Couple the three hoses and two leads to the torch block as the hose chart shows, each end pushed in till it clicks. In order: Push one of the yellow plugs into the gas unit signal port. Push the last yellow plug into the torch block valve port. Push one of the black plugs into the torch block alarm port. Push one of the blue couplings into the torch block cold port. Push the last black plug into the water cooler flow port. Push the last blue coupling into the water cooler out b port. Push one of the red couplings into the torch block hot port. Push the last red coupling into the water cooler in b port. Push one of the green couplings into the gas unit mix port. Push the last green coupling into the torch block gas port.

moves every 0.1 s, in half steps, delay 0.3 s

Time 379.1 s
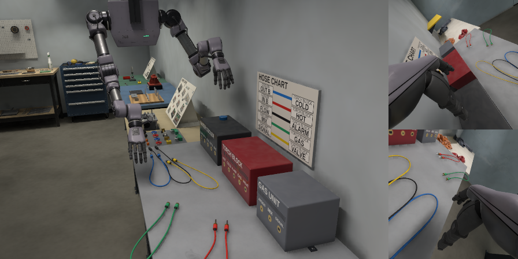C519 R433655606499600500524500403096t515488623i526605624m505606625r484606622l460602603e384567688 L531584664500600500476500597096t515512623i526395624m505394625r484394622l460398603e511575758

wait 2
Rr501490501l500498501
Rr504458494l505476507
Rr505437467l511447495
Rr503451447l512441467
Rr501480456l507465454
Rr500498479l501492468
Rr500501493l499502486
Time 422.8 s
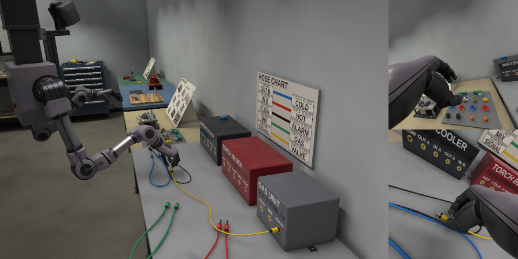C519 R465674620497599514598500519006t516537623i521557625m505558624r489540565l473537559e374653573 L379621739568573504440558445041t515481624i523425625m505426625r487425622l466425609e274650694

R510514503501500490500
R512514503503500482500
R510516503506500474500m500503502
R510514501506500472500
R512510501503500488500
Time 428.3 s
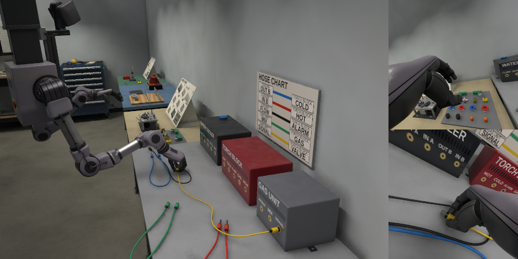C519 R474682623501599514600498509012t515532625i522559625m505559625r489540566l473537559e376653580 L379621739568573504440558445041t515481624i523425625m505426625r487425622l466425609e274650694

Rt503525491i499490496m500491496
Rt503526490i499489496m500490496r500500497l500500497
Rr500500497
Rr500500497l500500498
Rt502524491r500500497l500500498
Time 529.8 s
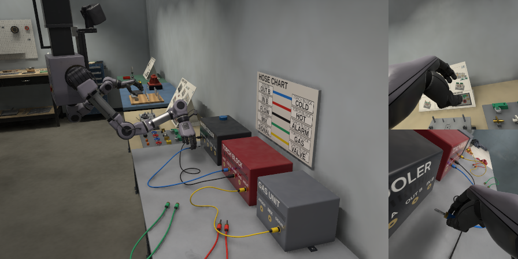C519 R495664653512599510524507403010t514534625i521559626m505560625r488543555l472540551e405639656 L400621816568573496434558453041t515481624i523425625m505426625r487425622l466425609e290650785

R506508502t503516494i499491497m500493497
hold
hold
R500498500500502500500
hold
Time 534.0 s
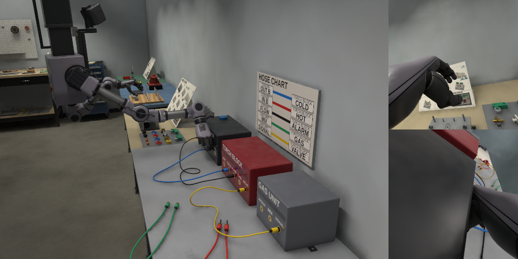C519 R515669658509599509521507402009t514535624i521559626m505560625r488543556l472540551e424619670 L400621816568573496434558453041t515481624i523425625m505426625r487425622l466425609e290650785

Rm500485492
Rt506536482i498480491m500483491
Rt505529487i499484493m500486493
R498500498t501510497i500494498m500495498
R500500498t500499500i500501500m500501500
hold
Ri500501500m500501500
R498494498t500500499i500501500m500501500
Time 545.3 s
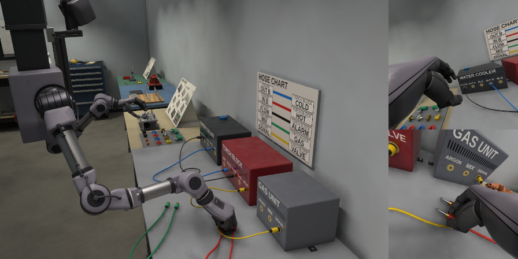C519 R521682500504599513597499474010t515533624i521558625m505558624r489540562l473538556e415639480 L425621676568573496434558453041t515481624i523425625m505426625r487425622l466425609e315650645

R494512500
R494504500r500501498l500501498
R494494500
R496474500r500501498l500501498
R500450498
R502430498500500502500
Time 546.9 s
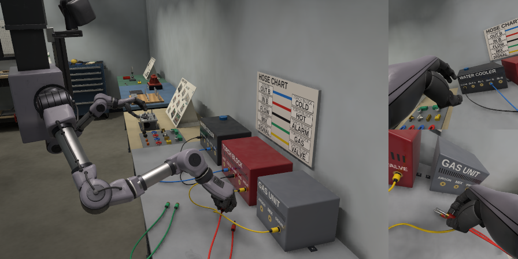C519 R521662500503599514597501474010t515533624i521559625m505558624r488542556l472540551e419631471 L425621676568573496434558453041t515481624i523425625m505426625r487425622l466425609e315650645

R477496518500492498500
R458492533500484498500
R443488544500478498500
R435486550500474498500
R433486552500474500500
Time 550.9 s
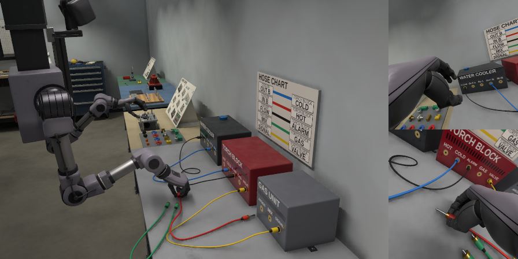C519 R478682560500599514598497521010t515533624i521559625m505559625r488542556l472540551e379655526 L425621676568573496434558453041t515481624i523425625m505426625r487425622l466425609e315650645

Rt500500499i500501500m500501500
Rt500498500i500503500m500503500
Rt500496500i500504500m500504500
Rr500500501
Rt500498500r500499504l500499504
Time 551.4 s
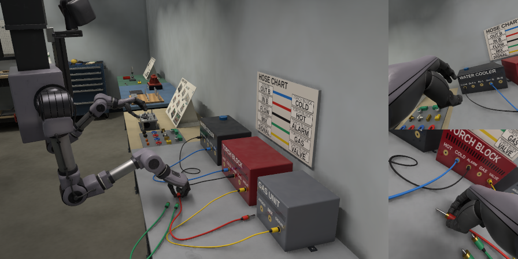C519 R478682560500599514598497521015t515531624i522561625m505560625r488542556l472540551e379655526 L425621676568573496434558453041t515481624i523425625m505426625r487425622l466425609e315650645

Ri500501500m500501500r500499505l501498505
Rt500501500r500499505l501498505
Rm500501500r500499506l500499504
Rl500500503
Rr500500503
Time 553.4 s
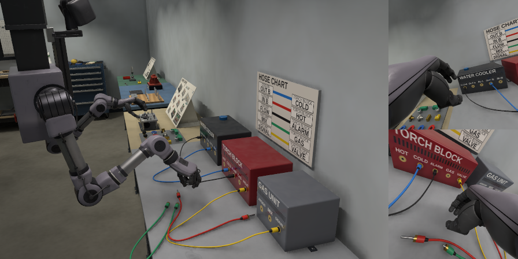C519 R491663547505599514599498483022t515528624i522565625m505565625r489540566l473537559e396654522 L425621676568573496434558453041t515481624i523425625m505426625r487425622l466425609e315649645

R551488455500540500500
R551496455500540498500
R553500456500538498500
R553504456500538500500
R555504456500538500500
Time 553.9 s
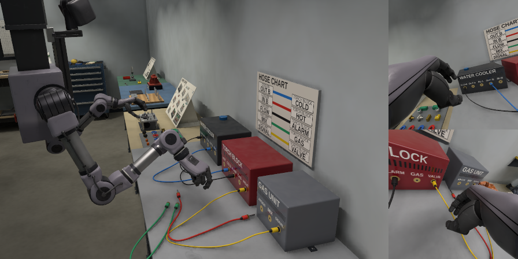C519 R505657533510599512585498447022t515528624i522565625m505565625r489540566l473537559e412649517 L425621676568573496434558453041t515481624i523425625m505426625r487425622l466425609e315650645

R555504458500538498500
R553504456500540498500
R553506456500538500500
R551512459500534500500
R544518463500526498500
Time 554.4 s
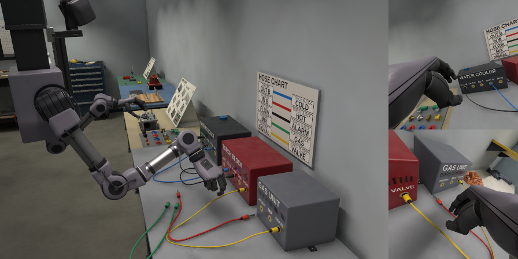C519 R518658522514599509565498424022t515528624i522565625m505565625r489540566l473537559e423644516 L425621676568573496434558453041t515481624i523425625m505426625r487425622l466425609e315650645

R534528470500516498500
R528532474498508500500
R519528481
R513520489
R504512496
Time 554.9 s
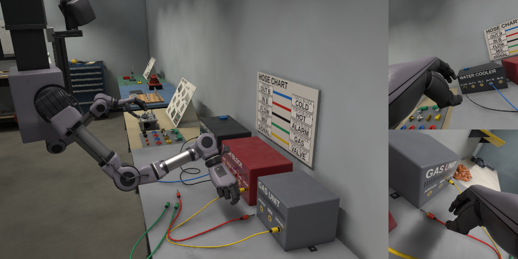C519 R531663511516599506542498409022t515528624i522565625m505565625r489540566l473537559e435636516 L425621676568573496434558453041t515481624i523425625m505426625r487425622l466425609e315650645

hold
R500500500
hold
hold
hold
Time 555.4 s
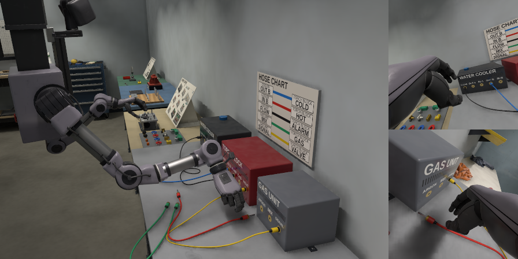C519 R533667509516599505541498409022t515528624i522565625m505565625r489540566l473537559e435636516 L425621676568573496434558453041t515481624i523425625m505426625r487425622l466425609e315650645

R511514507502502494500t501501500
R523530517505504490500t501506499i500497500m500498500r500500499l500500499
R532546524507506488500t500501500i500499500m500499500r500500501l500500501
R536550524505506486500t500502500i500499500m500499500r500500499l500500501
R527548516503504490500t500498500r500500501
R515542509502502494500
R508534503
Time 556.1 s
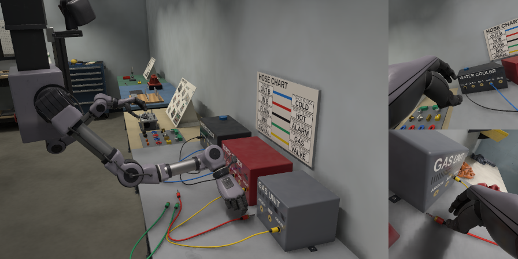C519 R538673513523597507538498408018t515531624i522564625m505564625r489540566l473537559e436635519 L425621676568573496434558453041t515481624i523425625m505426625r487425622l466425609e315650645

R504526502
R502512502r500500499
hold
R498506502
Ri500498500
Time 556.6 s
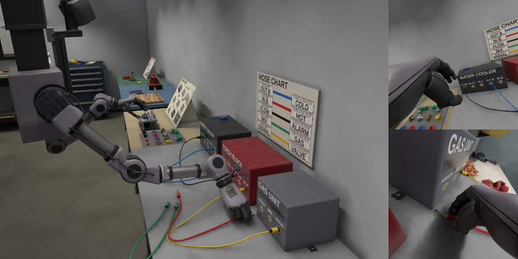C519 R542682514527596507537497407018t515530624i522564625m505563624r489540566l473537560e438633523 L425621676568573496434558453041t515481624i523425625m505426625r487425622l466425609e315649645

Rt500504500i500495500m500498501
hold
Ri500495500m500497501
Rt500498500i500499500m500497501
R494498502m500497501
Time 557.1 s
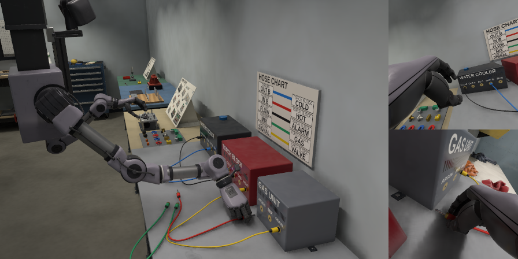C519 R542682514527596507537497407014t515532624i522560626m505561624r489540566l473537560e438633523 L425621676568573496434558453041t515481624i523425625m505426625r487425622l466425609e315650645

R490488503m500496501
R482466497m500495500
R473446492m500494500
R465432488m500495500
R459428489t500506499i500496499m500498499l500500499
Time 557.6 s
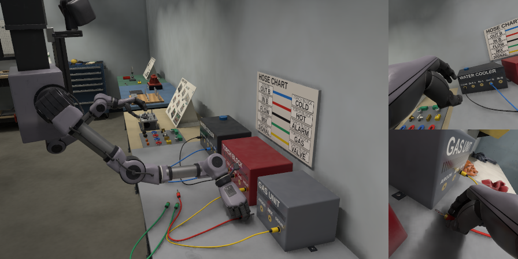C519 R541680515527596508537497407014t515530624i522559626m505557626r489540566l473537560e438633523 L425621676568573496434558453041t515481624i523425625m505426625r487425622l466425609e315650645

R463434490t501515496i499491497m500496496r500500498l500500498
R469446492t500502500i500497500m500499500r500500501l500500499
R482470495t500500502i500498501r500500501l500500501
R494488498t499498502i500499501l500500501
Rt500503500i500496500
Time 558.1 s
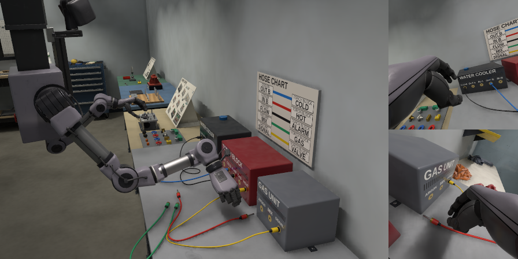C519 R532663512527596508537497407000t516539622i521553624m505550623r489540565l473537559e432638516 L425621676568573496434558453041t515481624i523425625m505426625r487425622l466425609e315649645

Rt500505500
R502504500t500501500i500504500m500505500
R510516501500502502500t500495500i501509500m500509500
R518532507500504504500t500491500i501512500m500511500
R529548510498504506500m500508500
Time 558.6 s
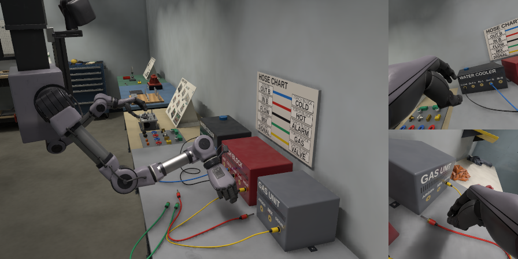C519 R530661512527596508537497407000t515539624i521551625m505551625r489540566l473537559e431639515 L425621676568573496434558453041t515481624i523425625m505426625r487425622l466425609e315650645

R535556514497504508500
R535560514497504508500
R531556512498504504500t500499500
R520548507498502502500
R510540503
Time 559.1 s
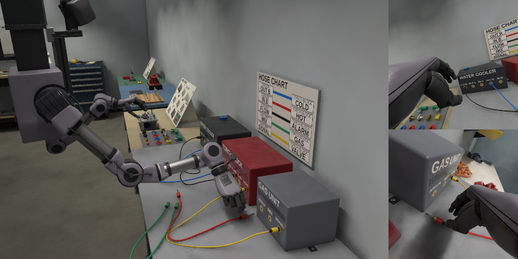C519 R537671514522597506534498406018t515531624i522564625m505563625r489540566l473537559e436635520 L425621676568573496434558453041t515481624i523425625m505426625r487425622l466425609e315650645

R506530502
R504522502
R502512502
Rm500502501
Rt501503500i500496500m500499501
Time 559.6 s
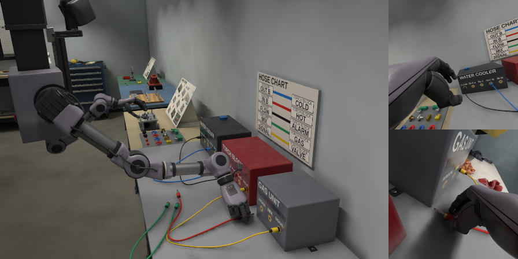C519 R541682515520598504533497406019t515530624i522564625m505563624r489540566l473537559e441629526 L425621676568573496434558453041t515481624i523425625m505426625r487425622l466425609e315650645

Rt501504500i500495500m500497501
Rt501504500i500495500
Rt500499500i499494500m500497501
Rt501505499i500497499m500501500
Rt501514496i500494498m500497499r500500498l500500498
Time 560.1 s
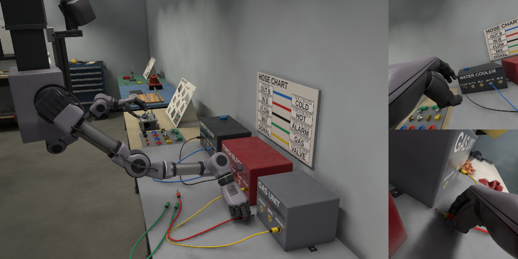C519 R541682515521598504533497406014t515532624i522560626m505560624r489540566l473537559e442629526 L425621676568573496434558453041t515481624i523425625m505426625r487425622l466425609e315650645

Rt502522492i499492496m500493497r500500497
R494506500t503522492i499489496m500491497r500500497l500500497
R492498499t503521492i499488495r500500497
R486480497r500500497l500500498
R480458493502500500500t503517494i499490496m500492497r500500497l500500498
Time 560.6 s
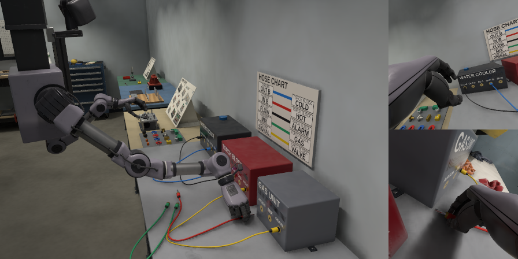C519 R542682515521598504533497406010t514534624i522560625m505560624r489540564l473537558e442629527 L425621676568573496434558453041t515481624i523425625m505426625r487425622l466425609e315650645

R471438492t502514495i499492497m500494497r500500497l500500498
R465428490t502517495i499491497m500493497r500501497l500501498
R463430490t502519493i499489496m500492496l500501498
R467438490t503521492i499488496m500491496r500501498l500501498
R478458493r500501498l500501498
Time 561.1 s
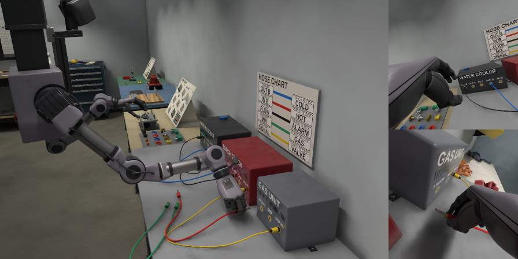C519 R536673514521598505533498406011t515534624i522559625m505560624r489540559l473538554e438633523 L425621676568573496434558453041t515481624i523425625m505426625r487425622l466425609e315649645

R490480497r500501499
Rt502517494i499490496m500492496r500502499l500501499
R500500500t502514495i499491497m500493497l500501499
hold
Ri499492497
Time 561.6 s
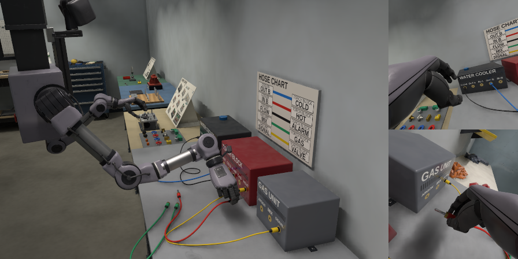C519 R530661512521598505533498406010t515534624i522559625m505560624r488542556l472539551e434636518 L425621676568573496434558453041t515481624i523425625m505426625r487425622l466425609e315649645

Rm500494497 B501503500
B503510500
B506520500
B510531500
B513541500
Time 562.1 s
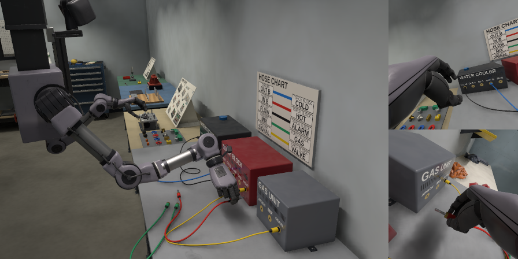C519 R530661513520598505533498406011t515534624i522559625m505560624r488543555l472540550e434636518 L425621677568573496434558453041t515481624i523425625m505426625r487425622l466425609e315650645

B515549500
B517556500
B519562500
B520565500
B521568500
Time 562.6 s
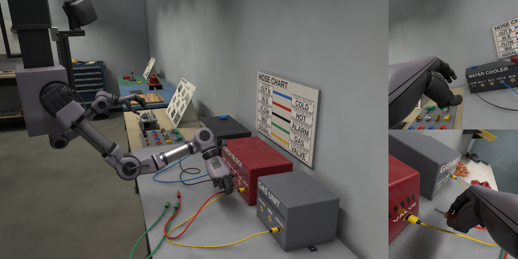C519 R527661533520598505533498406011t515534624i522559625m505560624r488543555l472540550e431636536 L421621697568573496434558453041t515481624i523425625m505426625r487425622l466425609e312650663

B520565500
B520564500
B519559500
B517555500
B515548500
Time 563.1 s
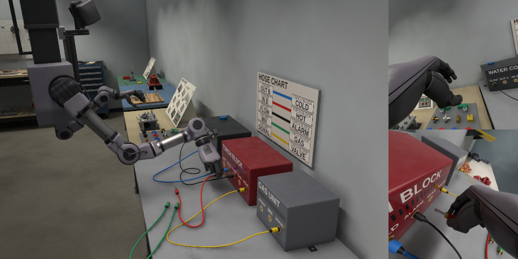C519 R520661569520598505533498406011t515534624i522559625m505560624r488543555l472540550e425636571 L415621733568573496434558453041t515481624i523425625m505426625r487425622l466425609e305650698

B512539500
B509529500
B505518500
B502508500
hold
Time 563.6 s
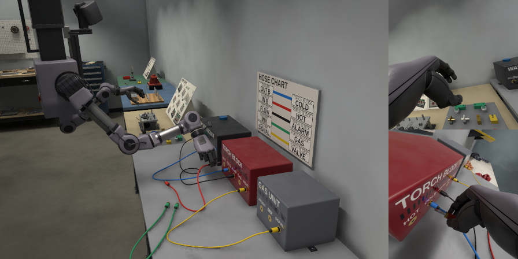C519 R516661595520598505533498406011t514534624i522559625m505560624r488543555l472540550e420636599 L410621759568573496434558453041t515481624i523425625m505426625r487425622l466425609e301649725

hold
hold
hold
hold
hold
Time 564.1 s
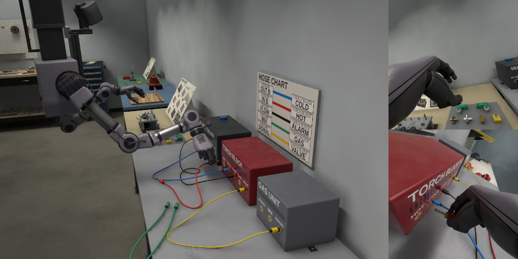C519 R515661597520598505533498406011t514534624i522559625m505560624r488543555l472540550e419636603 L410621761568573496434558453041t515481624i523425625m505426625r487425622l466425609e300649730

R496502506502504502500
R493506512504508504500
R489512521508510505500
R486518525511512507500t503514496m500492497
R489524523508512505500
R495528514504508504500
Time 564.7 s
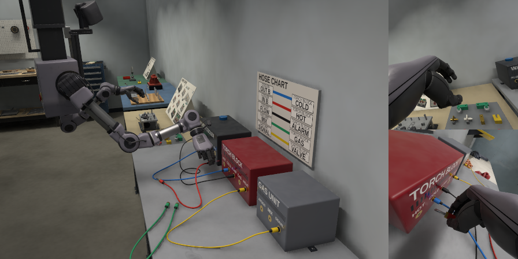C519 R514662599519598506530500405011t514534624i522559625m505560624r488543555l472540550e419636604 L410621761568573496434558453041t515481624i523425625m505426625r487425622l466425609e300650730

R501524508502504502500
R502516502
R502508500
hold
hold
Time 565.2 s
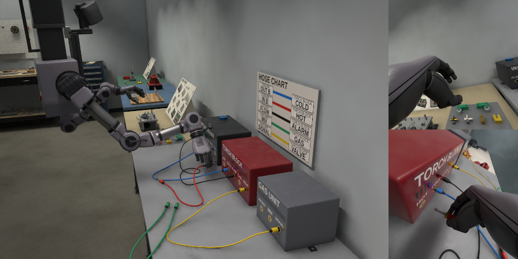C519 R512668604516598511522507403011t515534624i522559625m505559624r488543555l472540550e420636608 L410621762568573496434558453041t515481624i523425625m505426625r487425622l466425609e300650730

hold
hold
R510498501
R520498505500500502500
R531498508
R533498510500500502500
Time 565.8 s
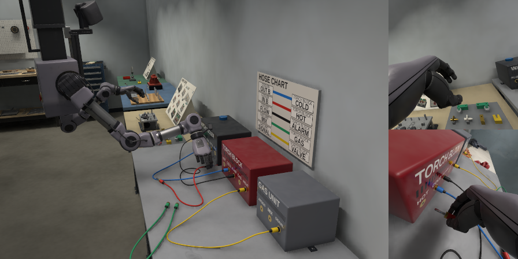C519 R513669604516598511522507403011t515534624i522559625m505559624r488543555l472540550e420636608 L410621761568573496434558453041t515481624i523425625m505426625r487425622l466425609e300650730

R526500506
R518500505
R512500503
R510498503
Rt502515495
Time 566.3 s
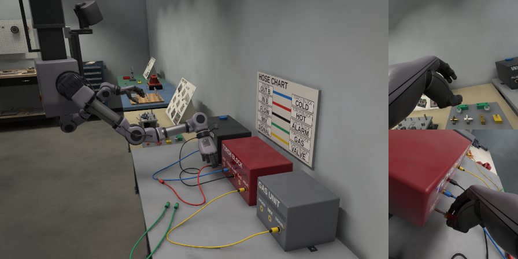C519 R520669605515598511522507403011t515534624i522559625m505559624r488543555l472540550e426630612 L410621762568573496434558453041t515481624i523425625m505426625r487425622l466425609e300650730

hold
hold
R506500502t502518494i499491497m500491495
R512500505t503526489i499487495m500487493r500499501l500500501
R516498507t504527489i499486495
R514498507t504528488i499486495m500487493
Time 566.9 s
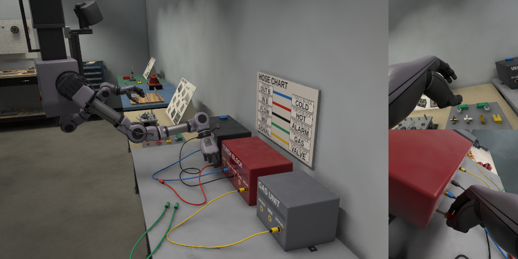C519 R521669606515598511522507403011t515534624i522559625m505559624r488543555l472540550e428628613 L410621761568573496434558453041t515481624i523425625m505426625r487425622l466425609e300650730

R516496507t505529487i499485494m500485492
R519496509t505533484i499483493m500484491r500501499l500500499
R519496509t506536482i498481492m500482490
R521496511t507537480i498480491m500481489
R525494510
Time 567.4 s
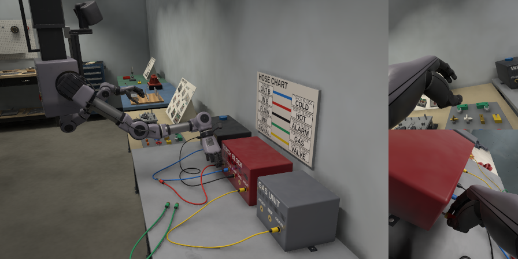C519 R524669607515598511522507403010t514534624i521559625m505559624r488542556l472540551e431624615 L410621761568573496434558453041t515481624i523425625m505426625r487425622l466425609e300650730

R525494512
R519494511
hold
hold
hold
